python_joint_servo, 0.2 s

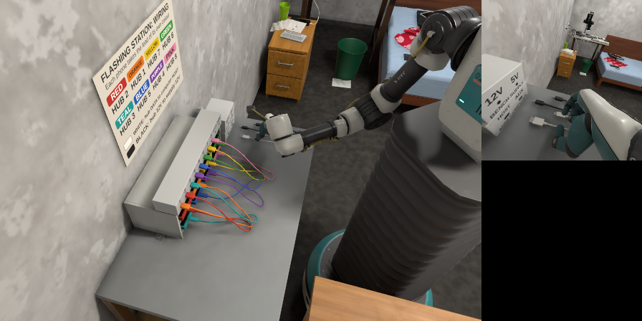R joints 3 16 82 -27 -95 140, 355 -484 834, 31 -30 -90, -70 -71 0, 10, tips 17 29 106, 17 65 108, 6 43 74, -10 40 66, -21 39 59. Torso joints 438. Base. Camera 779 344 1768, -25 -60 -76, -92 39 0
arm.servo_j([0.054, 0.284, 1.437, -0.465, -1.665, 2.452])
arm.gripper.move(0.010)
arm.move_thumb(0.017, 0.029, 0.106)
arm.move_index(0.017, 0.065, 0.108)
arm.move_middle(0.006, 0.043, 0.074)
arm.move_ring(-0.010, 0.040, 0.066)
arm.move_little(-0.021, 0.039, 0.059)
torso.move(0.438)
base.move(0.000, 0.000, 0.000)

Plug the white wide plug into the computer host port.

arm.servo_j([0.094, 0.286, 1.342, -0.466, -1.605, 2.473])
arm.gripper.move(0.011)
arm.move_thumb(0.017, 0.028, 0.106)
